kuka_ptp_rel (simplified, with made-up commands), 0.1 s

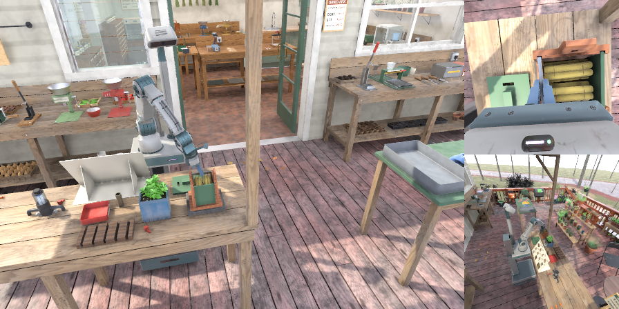R joints -11 30 20 107 11 37 -71, 496 292 166, 0 32 -95, 100 0 0, 6. Torso joints 592. Base. Camera 1790 224 1034, -85 16 -51, 20 98 -3

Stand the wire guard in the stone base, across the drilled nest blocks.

GRIP(22.3)
